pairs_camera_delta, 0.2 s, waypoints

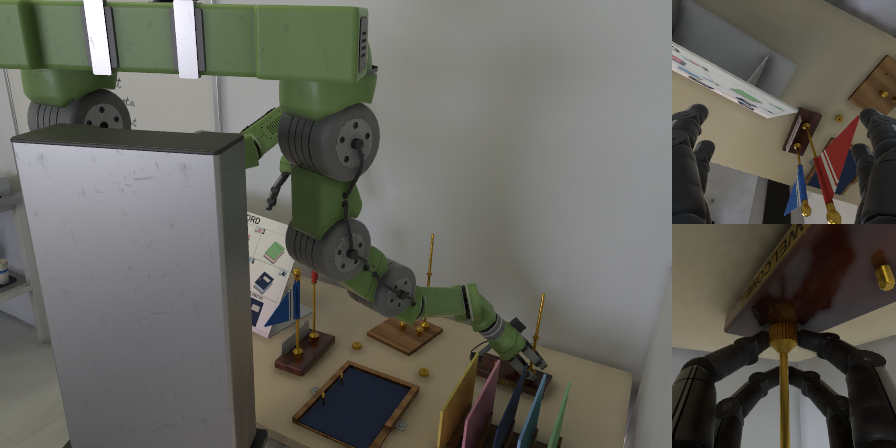R 463 332 1274, 71 64 30, -7 -36 93, 18, tips 18 -17 146, 18 17 146, -18 5 145, -18 -5 145. L -99 -48 1444, -2 93 36, 98 8 -15, 126, tips 18 74 147, 18 -74 147, -18 -74 147, -18 74 147. Base. Camera 815, 2 -93 -36

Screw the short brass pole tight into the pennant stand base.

R: position x=+0 y=-1 z=+0 rotation rx=-0.1 ry=+4.2 rz=+1.7 grip=-15 thumb thumb_x=+0 thumb_y=+26 thumb_z=-14 index index_x=+0 index_y=-36 index_z=-21 middle middle_x=+0 middle_y=-33 middle_z=-22 ring ring_x=+0 ring_y=+33 ring_z=-22 | L: position x=+0 y=+0 z=+0 rotation rx=+0.0 ry=+0.0 rz=-0.1 | base forward=+0 left=+0 turn_left=+0.0
